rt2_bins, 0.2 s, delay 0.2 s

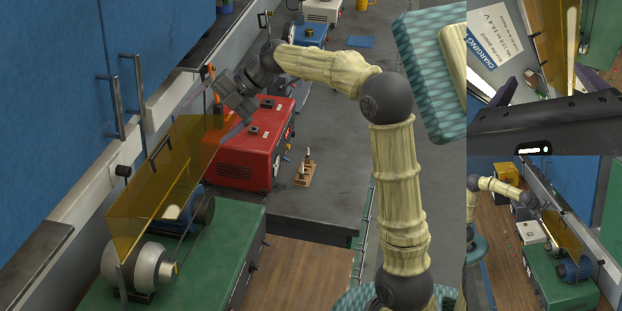R 546 -203 1520, 67 24 -70, -72 -1 -70, 110. Camera 115 939 2256, 25 -79 -56, -96 -30 -2

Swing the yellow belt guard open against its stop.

0 126 128 129 128 128 128 0
